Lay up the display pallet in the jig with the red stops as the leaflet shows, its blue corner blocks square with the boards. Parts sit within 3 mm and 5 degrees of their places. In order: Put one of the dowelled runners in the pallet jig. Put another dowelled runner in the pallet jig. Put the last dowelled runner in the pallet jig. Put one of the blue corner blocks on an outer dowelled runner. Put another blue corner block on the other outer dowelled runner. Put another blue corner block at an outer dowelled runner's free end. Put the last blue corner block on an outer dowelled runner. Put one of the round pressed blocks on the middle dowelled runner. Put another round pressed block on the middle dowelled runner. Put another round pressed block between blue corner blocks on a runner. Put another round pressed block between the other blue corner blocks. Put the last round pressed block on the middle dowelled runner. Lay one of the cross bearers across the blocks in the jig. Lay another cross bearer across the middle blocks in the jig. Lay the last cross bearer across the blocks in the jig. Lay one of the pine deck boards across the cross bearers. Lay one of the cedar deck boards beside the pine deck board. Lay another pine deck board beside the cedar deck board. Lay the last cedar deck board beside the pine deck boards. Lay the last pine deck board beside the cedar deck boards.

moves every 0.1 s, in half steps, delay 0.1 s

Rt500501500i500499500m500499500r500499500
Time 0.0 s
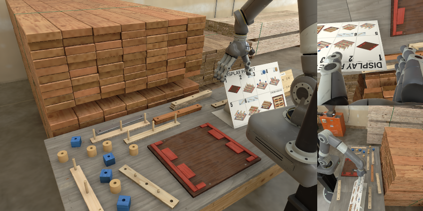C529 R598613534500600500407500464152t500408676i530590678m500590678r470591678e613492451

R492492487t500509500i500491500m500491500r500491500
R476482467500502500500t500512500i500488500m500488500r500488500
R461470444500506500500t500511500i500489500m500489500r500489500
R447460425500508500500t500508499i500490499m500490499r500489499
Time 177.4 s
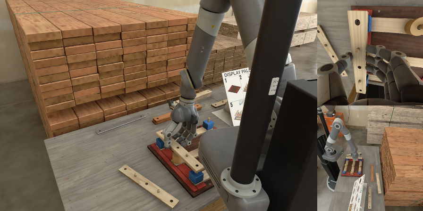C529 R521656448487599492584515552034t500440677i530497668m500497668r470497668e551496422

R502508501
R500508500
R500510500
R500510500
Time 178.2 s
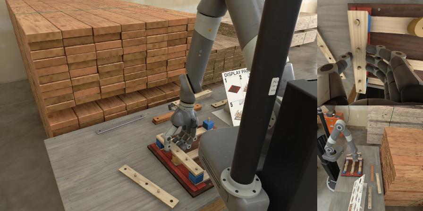C529 R522661448487599492584515552034t500440677i530497668m500497668r470497668e549499427

hold
hold
Rt500491499i500504503m500504503r500504503
Rt500487499i500505504m500505504r500505504
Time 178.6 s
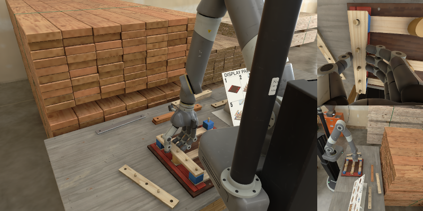C529 R522661448487599492584515552034t500440677i530497668m500497668r470497668e549499428

Rt500484497i500507504m500507504r500506504
Rt500487498i500505504m500505504r500505504
Rt500500499i500501501m500501501r500501501
Rt500507501m500499500
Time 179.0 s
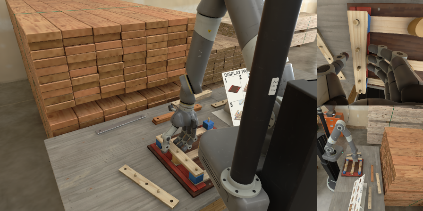C529 R522661448487599492584515552055t500425675i530504673m500504673r470503673e549499428

Rt500509501i500498499m500498499
Rt500507501
Rr500499500
hold
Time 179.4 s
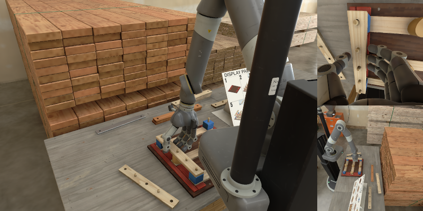C529 R522661448487599492584515552045t500434676i530502672m500502672r470503672e549499428

hold
R499474497
R495444494
R485422480500496500500
R470416465500490500500
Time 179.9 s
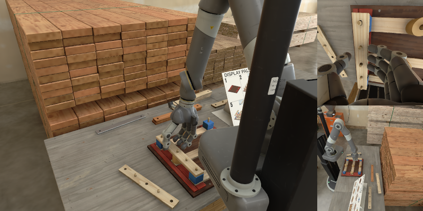C529 R521655447487599492584515552045t500435676i530502672m500502672r470502672e551496421

R452430446500484500500
R439454427498480499500
R428480417498478499500
R426504416498476499500
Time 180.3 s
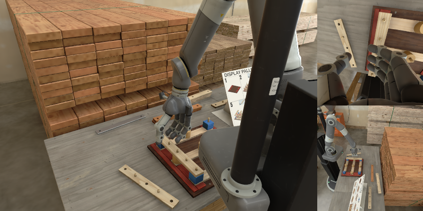C529 R511640436488599491578515561045t500435676i530502672m500502672r470502672e557489404

R434536423497478501500
R443562435499482502500
R461574454499488502500
R479576474499494502500
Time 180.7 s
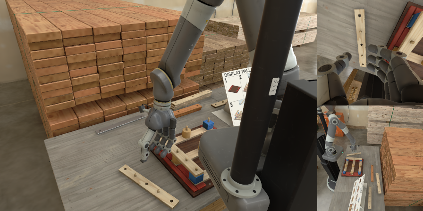C529 R497647419490599489567515573045t500435676i530502672m500502672r470502672e545492404

R492566490
R498548499
R500526500
R502508501499500502500
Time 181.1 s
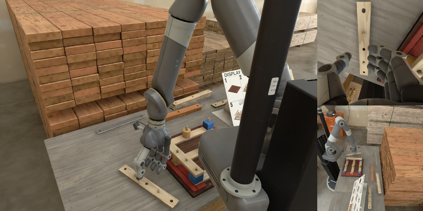C529 R494661415491599488565515575044t500435676i530502672m500502672r470502672e532500412

hold
hold
Rt500494500i500495496m500495496r500496496
hold
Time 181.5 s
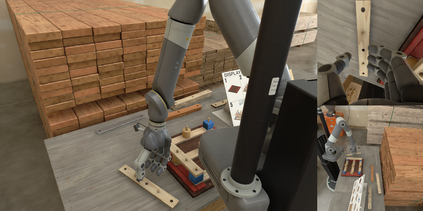C529 R494662415490599488564516575044t500435676i530502672m500502672r470502672e532501413

Rt500494500i500495496r500496496
Rt500496500i500497498m500497498r500497498
hold
hold
hold
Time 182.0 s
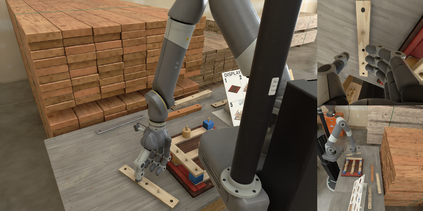C529 R494662415490599488564516575045t500428676i530496668m500496668r470497668e532501414

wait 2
R501522498
R502544497502500501500
R501552498
R501550498
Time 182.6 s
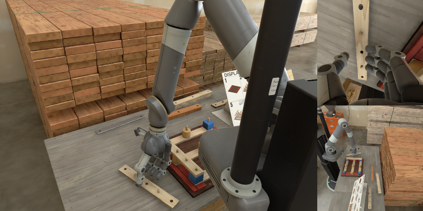C529 R494669415490599488564516575045t500428676i530496668m500496668r470496668e529504417

R500540500
R500526500
R501512498
R501504498
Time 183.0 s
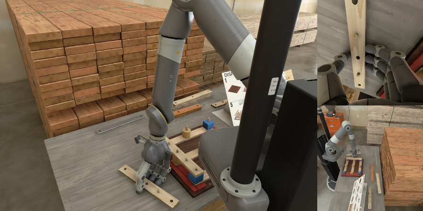C529 R494677415490599488564516575045t500428676i530496668m500496668r470496668e523512424

hold
hold
Rt500512500m500500499r500500499
Rt500519501m500501499
Rt500519501
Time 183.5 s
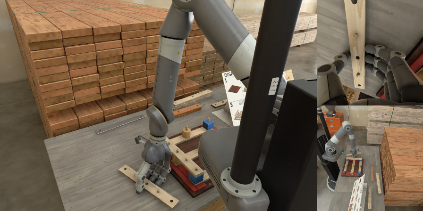C529 R494677415490599488564516575044t500429676i530496667m500496667r470496667e523512425

Rt500519500i500501499
Rt500519500i500500499m500499501r500499501
Rt500519499i500499498m500497500r500498500
Rt500519499i500496498m500495500r500495500
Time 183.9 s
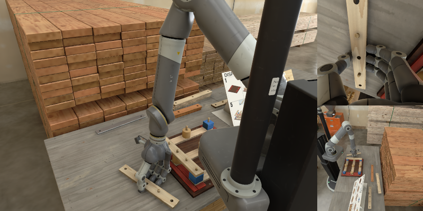C529 R494677414489599488564516575035t500440676i530498668m500498667r470498667e524512425

hold
Ri500497499r500498499
R502504501i500494499m500496499
hold
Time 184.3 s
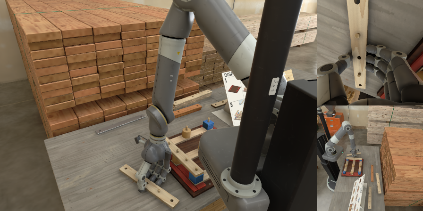C529 R494676414489599488564516575034t500441676i530499668m500498669r470498669e524512425

hold
R502486501i500493497
R502464501
R502438501
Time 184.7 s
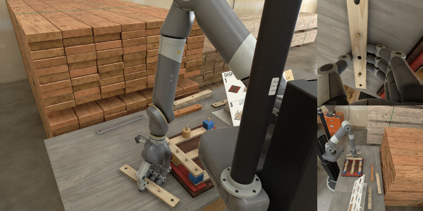C529 R494675415489599488564516575034t500441676i530499670m500499670r470499669e524511424

R507418505
R518406512500502500500
R535406524500504500500
R555426540498508499500
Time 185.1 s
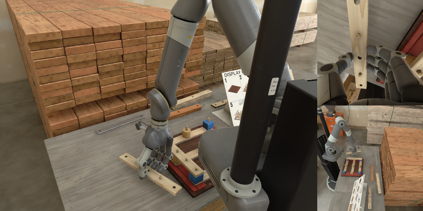C529 R496658416489599489565516574034t500442676i530499670m500499670r470500669e537498411

R571450556499510497500
R576472569499512497500
R577488579500512500500
R581498580500512500500
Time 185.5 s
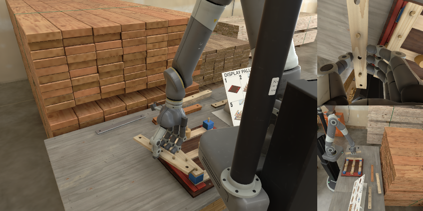C529 R510646427488599489570516570034t500442676i530499670m500499670r470500669e553490406

R584500576499512497500
R590500571499514497500
R594502564501514498500
R597504554501512498500
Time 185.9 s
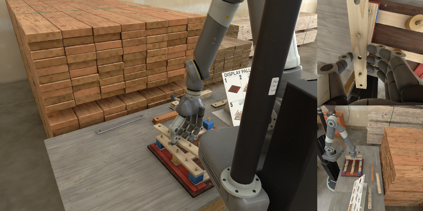C529 R526645442487599490575516564034t500442676i530499670m500499670r470500669e560490411

R595506545501512498500
R581512541501510498500
R565518537501508498500
R544524528501506498500
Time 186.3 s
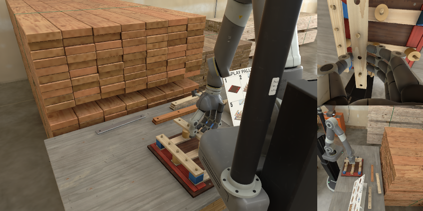C529 R547647454486599491581517556034t500442676i530499670m500499670r470500669e566491417

R526526518501504498500
R512518508
hold
hold
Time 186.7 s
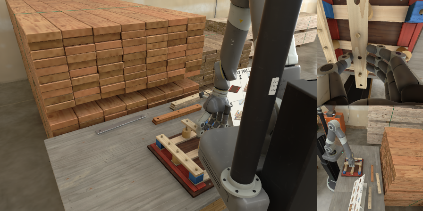C529 R556652460486599492584516553034t500442676i530499670m500499670r470500669e567494425

hold
hold
R498504499502502497500
R498506496505502493500
